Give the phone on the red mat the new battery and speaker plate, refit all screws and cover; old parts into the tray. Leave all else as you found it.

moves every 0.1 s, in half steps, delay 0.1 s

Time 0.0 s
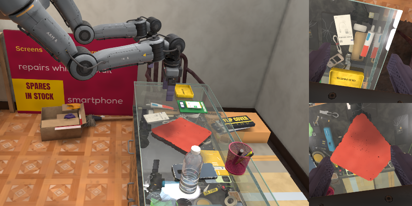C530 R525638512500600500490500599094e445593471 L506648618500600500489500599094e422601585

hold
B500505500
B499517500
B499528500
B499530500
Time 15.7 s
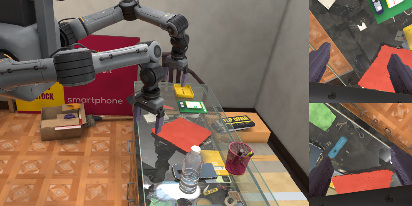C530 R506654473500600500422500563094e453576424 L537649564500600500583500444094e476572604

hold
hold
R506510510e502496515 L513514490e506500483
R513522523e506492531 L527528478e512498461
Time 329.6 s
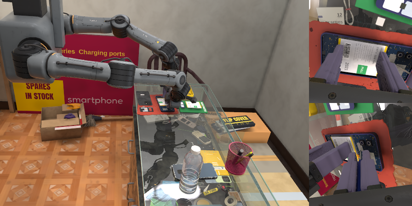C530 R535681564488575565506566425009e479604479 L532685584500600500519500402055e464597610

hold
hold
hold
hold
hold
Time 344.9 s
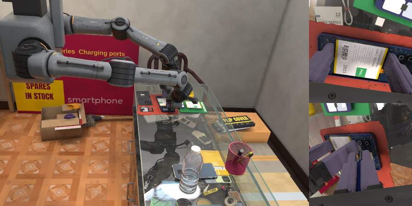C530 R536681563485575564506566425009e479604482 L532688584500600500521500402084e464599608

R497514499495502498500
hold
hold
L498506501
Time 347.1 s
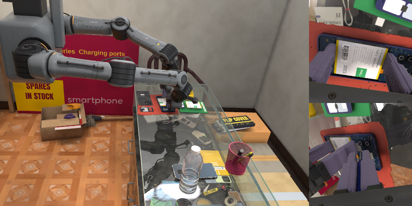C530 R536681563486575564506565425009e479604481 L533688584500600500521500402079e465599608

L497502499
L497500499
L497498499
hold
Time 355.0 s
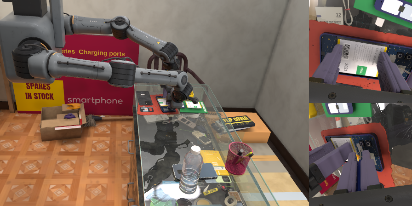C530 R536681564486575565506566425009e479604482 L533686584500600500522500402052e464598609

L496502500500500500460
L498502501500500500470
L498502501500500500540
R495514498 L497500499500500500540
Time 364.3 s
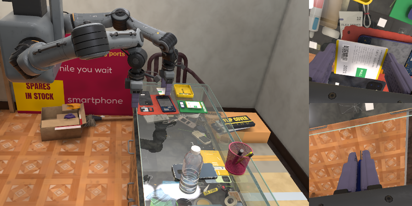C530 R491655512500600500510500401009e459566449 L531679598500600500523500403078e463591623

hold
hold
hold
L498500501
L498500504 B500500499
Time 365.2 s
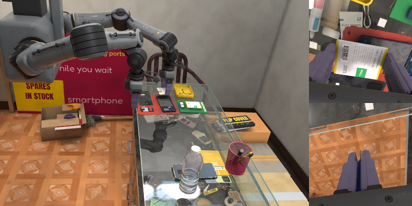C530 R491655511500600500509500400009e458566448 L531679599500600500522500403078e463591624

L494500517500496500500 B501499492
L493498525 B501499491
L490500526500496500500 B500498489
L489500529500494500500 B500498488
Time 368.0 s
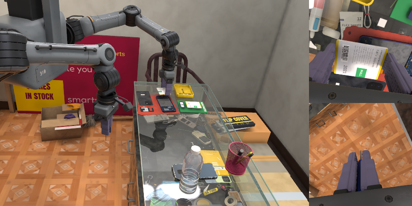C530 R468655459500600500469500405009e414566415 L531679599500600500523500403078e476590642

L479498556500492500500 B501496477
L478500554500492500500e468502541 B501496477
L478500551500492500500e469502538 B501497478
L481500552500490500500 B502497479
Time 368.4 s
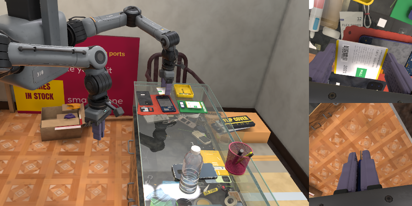C530 R462655451500600500462500407009e405566411 L531678599500600500523500403078e476591644

L480500550501492502500 B502497480
L483500547500492500500 B501497480
L482500545500492500500 B501497481
L481500543500492500500 B501497482
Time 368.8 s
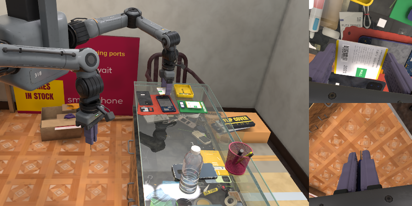C530 R457655445500600500457500410009e397566408 L531679599500600500523500403078e476593644

L486498540500494500500 B501497483
L485500538500494500500 B501498484
L486500536500494500500 B501498486
L487500535500494500500 B501498487
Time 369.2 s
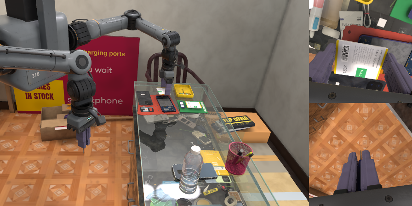C530 R453655440500600500452500412009e390566406 L530679599500600500523500403078e476596645

L487500530500496500500e479500519 B501498487
L488500527500496500500e481494515 B500498488
L490498524500496500500e485500513 B500498490
L490500524501496502500e486500512 B501499491
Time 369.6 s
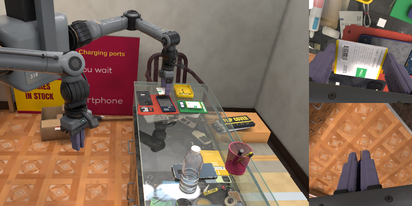C530 R448655436500600500449500414009e384566405 L530678599500600500523500403078e476596645

L493500520501496502500e488500511 B501499492
L496498514e490502510 B500499494
R500500500 L495500512500498500500e491498508 B500499495
L496502509 B500499496
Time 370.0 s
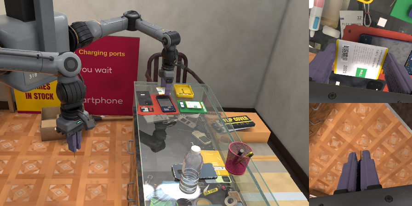C530 R446655434500600500447500415009e381566404 L530678599500600500523500403078e476597644

L500498504
hold
hold
hold
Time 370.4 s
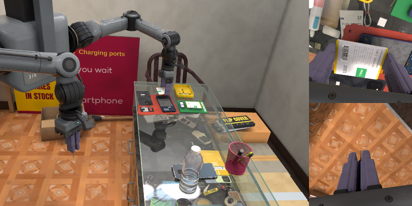C530 R445655433500600500446500416009e380566404 L530678599500600500523500403078e475597644

L500500500
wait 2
L514500508500502500500
L530500520500504500500
L546500533500506500500e514496488
L559500543500508500500e518498483
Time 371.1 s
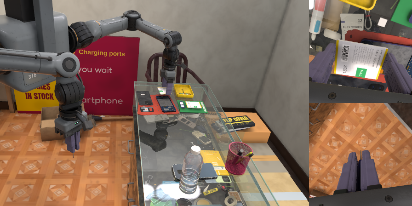C530 R445655433500600500446500416009e380566404 L532679600500600500521500402078e476596643

L568502547500510500500
L573500548501510497500
L570500547501510497500
L562502545502508499500
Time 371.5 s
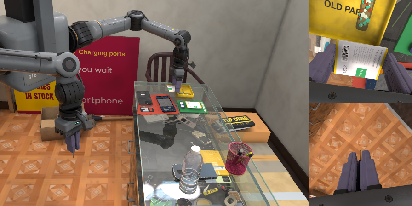C530 R445655433500600500446500416009e380566404 L545679609499600500515500401078e482594637

L550502536502506499500
L534500524502506499500
L519500512
L505500504
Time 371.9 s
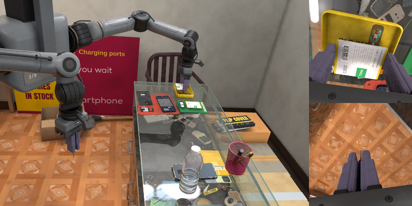C530 R445655433500600500446500416009e380566404 L559679619500600500508500400078e488592629

hold
hold
L502514499
L503530501498498501500
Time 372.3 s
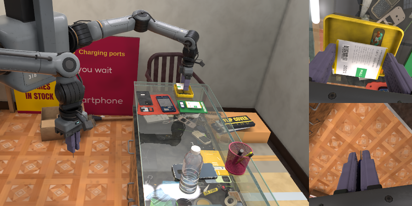C530 R445655433500600500446500416009e380566404 L559679619500600501508501400078e489592628

L501536502e504526500
L500532500e502528503
L499524503e498514505
L500514500
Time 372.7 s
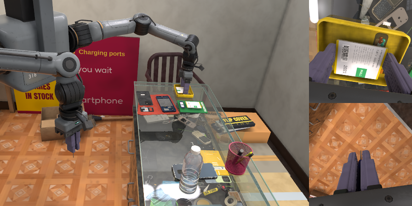C530 R445655433500600500446500416009e380566404 L560686619500600500509500400078e490597627

L502506499
hold
hold
hold
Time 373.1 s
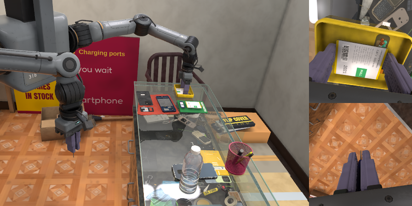C530 R445655433500600500446500416009e380566404 L560688619500600499509499400078e490597627

L498506501502500499510
L498506501502500499507
hold
hold
hold
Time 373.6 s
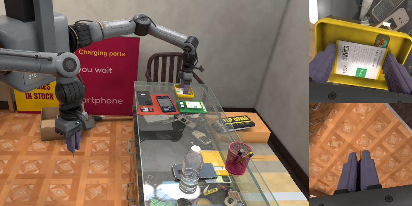C530 R445655433500600500446500416009e380566404 L560688619500600500509500400078e490597628

hold
L502488499
L500468500
L503456489500488500503
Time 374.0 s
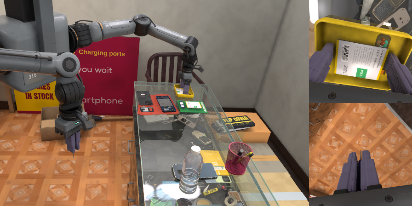C530 R445655433500600500446500416009e380566404 L560687619500600500509500400085e490597628

L507460471498466501500
L514472448498440501500
L519490432500418500500
L520500422500408500500
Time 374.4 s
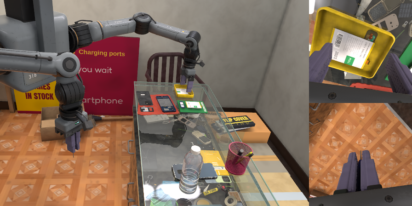C530 R445655433500600500446500416009e380566404 L561680615500600499527499404088e491595625

L521502419501404502500
L521500419501402502500e528502443
L521500419500402500500e526496440
L519502427500412500500e521498444
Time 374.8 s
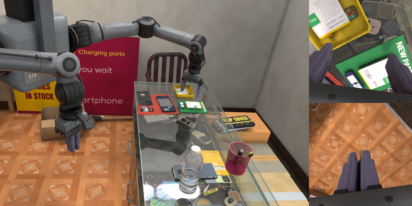C530 R445655433500600500446500416009e380566404 L566679595500600500588500453088e497596614

L515502441500428500500e516500452
L511500462500450500500e509494467
L505498484
L501500497500496500500
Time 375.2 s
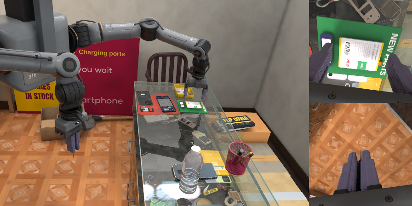C530 R445655433500600500446500416009e380566404 L569679582500600500600500506088e501595603

hold
L500500500
L500504500500500500497
L500516500
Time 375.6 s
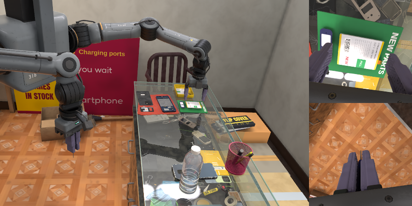C530 R445655433500600500446500416009e380566404 L569679582500600500600500508088e501595603

L498522501
L500522500
L502516499
hold
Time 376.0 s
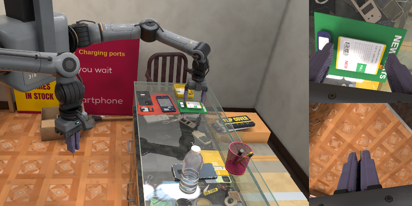C530 R445655433500600500446500416009e380566404 L569683582500600500600500508085e501597602

L500502500
L500506500
L500510500
L500508500
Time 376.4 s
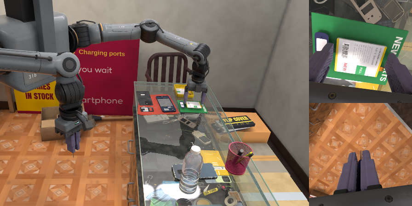C530 R445655433500600500446500416009e380566404 L569685582500600500600500508085e501598602

L500506500
hold
hold
L500500500500500500497
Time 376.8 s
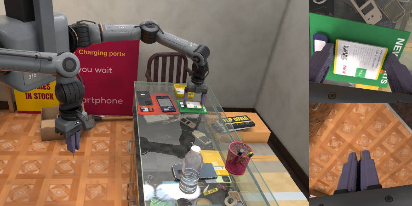C530 R445655433500600500446500416009e380566404 L569686582500600500600500508085e501598602

hold
hold
hold
L500500500500500500497
hold
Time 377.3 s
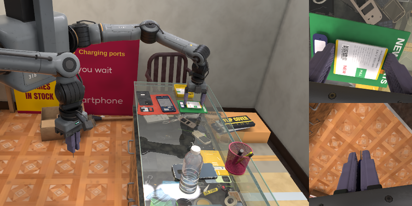C530 R445655433500600500446500416009e380566404 L569686582500600500600500508079e501598602

L500500500500500500497
hold
hold
L500500500500500500497
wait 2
L496488500500506500500
L486478499500516500500
L464482502499540498500
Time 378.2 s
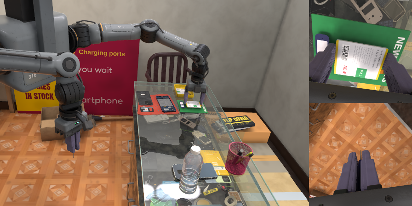C530 R445655433500600500446500416009e380566404 L568685582500600500600500504079e501598603

L443492505500566500500
L428496506500582500500
L424498504500588500500e464488571
L422498505500588500500e463490565
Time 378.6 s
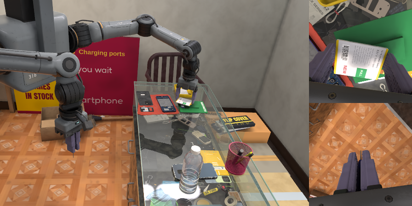C530 R445655433500600500446500416009e380566404 L555683583501600500589499454079e495594617

L421496503499588503500
L424498504499588503500
L433502503500580500500
L454512501500554500500
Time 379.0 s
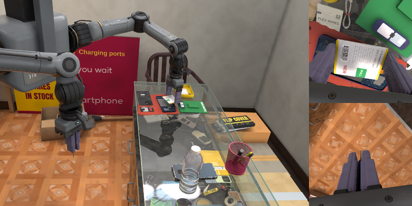C530 R445655433500600500446500416009e380566404 L538682584500600500540500408079e487594630

L478520501501526502500
L491516500
hold
hold
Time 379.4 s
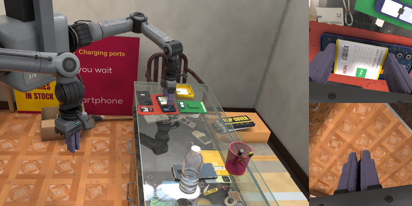C530 R445655433500600500446500416009e380566404 L533685584500600500522500402079e485596634

hold
L502504499
L499510498
L497508499500498500500
hold
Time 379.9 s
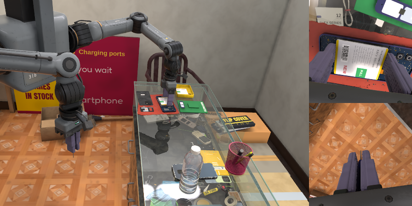C530 R445655433500600500446500416009e380566404 L533687584500600500523500403079e485596634

hold
hold
L500502500
hold
hold
